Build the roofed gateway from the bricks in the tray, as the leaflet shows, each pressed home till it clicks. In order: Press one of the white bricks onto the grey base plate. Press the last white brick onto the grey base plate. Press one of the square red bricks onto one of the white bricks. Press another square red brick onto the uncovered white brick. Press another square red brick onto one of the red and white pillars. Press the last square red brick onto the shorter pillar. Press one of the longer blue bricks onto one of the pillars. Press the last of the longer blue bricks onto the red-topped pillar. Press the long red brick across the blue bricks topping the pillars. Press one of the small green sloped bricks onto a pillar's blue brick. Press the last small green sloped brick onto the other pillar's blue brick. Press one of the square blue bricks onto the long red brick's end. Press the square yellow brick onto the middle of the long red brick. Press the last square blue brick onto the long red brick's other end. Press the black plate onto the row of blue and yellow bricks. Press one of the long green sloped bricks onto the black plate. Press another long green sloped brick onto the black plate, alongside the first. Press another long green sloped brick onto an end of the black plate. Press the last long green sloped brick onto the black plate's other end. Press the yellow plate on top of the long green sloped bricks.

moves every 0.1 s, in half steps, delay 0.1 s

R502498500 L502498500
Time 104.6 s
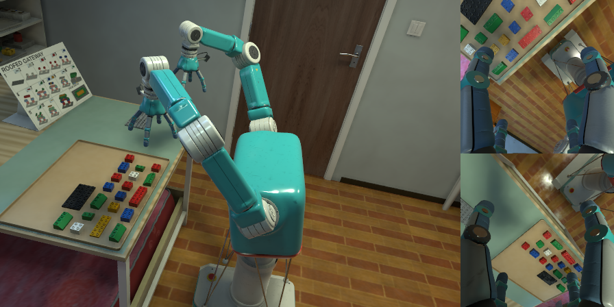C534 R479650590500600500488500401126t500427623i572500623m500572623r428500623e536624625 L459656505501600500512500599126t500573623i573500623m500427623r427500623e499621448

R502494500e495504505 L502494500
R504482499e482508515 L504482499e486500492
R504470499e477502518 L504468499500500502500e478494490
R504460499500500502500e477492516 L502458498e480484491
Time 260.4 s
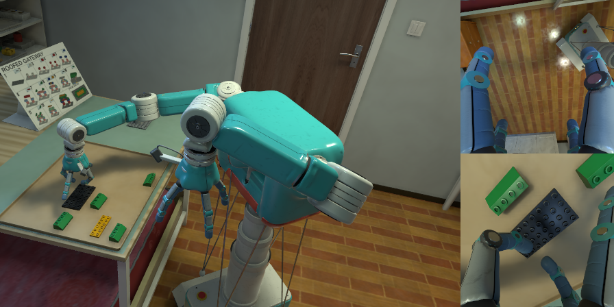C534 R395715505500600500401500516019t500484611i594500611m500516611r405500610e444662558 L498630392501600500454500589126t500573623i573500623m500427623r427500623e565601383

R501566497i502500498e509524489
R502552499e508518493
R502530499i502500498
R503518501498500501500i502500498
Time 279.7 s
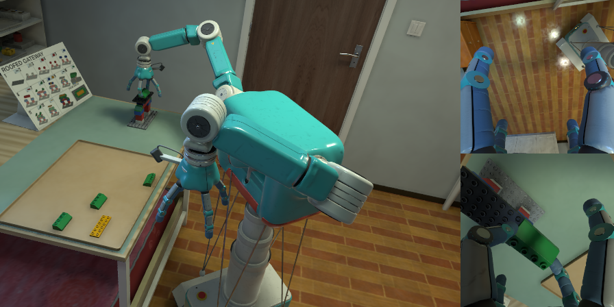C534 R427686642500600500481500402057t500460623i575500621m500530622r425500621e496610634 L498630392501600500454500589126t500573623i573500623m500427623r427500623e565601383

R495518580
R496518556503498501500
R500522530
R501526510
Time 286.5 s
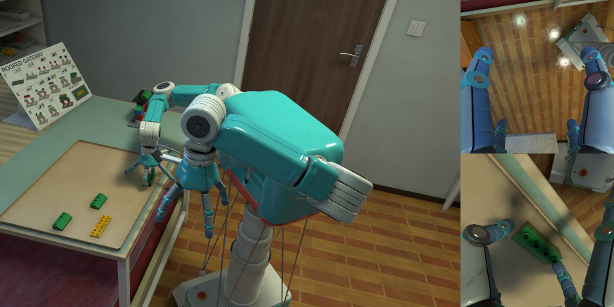C534 R452727536500600500487500401067t500456623i596500609m500537623r407500612e457672609 L498630392501600500454500589126t500573623i573500623m500427623r427500623e565601383

Rt500509500m500499500
R502494499t500510498i499500501m500482494r498500498
R502474499t500519493i497500503m500464483r500500499
R499448504t500528488i494500505m500454472r503500502
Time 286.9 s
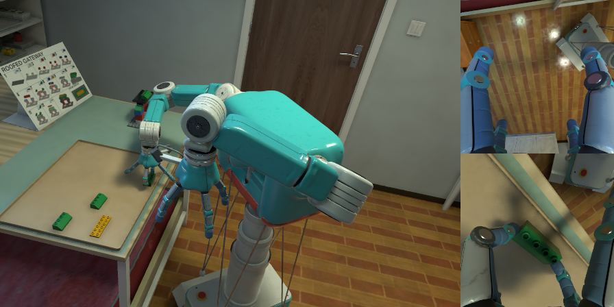C534 R452727537500600500486500401059t500462624i596500609m500535624r408500612e457672609 L498630392501600500454500589126t500573623i573500623m500427623r427500623e565601383

R493430528t500530488i494500505m500458475r504500503
R486428553t500533487i494500504r503500502
R478436584499502498500t500532487i495500504m500459476r502500501
R472448605i494500504
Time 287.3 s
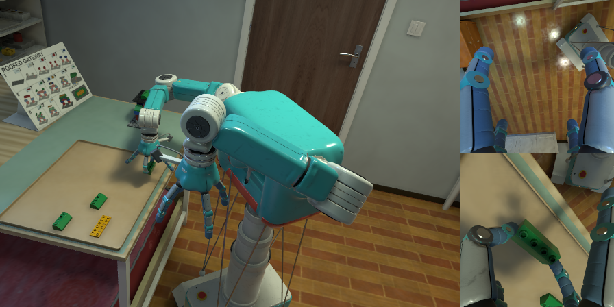C534 R450714542500600500486500401057t500461623i590500614m500531622r414500617e458662615 L498630392501600500454500589126t500573623i573500623m500427623r427500623e565601383

R469454614i494500504r499500499
R470456616i496500502
R468456617i497500502
R468456617501502502500i497500502
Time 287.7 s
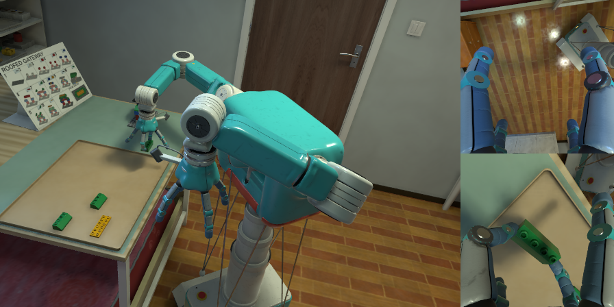C534 R444704566501600499486499401057t500461623i583500618m500531622r419500620e473640632 L498630392501600500454500589126t500573623i573500623m500427623r427500623e565601383

R468456617
R468454617e563402491
R468456617502500499500i500500499
R469458618
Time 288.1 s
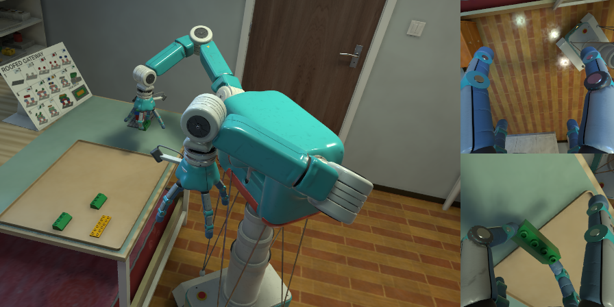C534 R437696590500600499485499401057t500461623i581500620m500531622r419500620e489615633 L498630392501600500454500589126t500573623i573500623m500427623r427500623e565601383

R469462618i500500499
R469466618500502500500i496500502
R469476620
R469484620
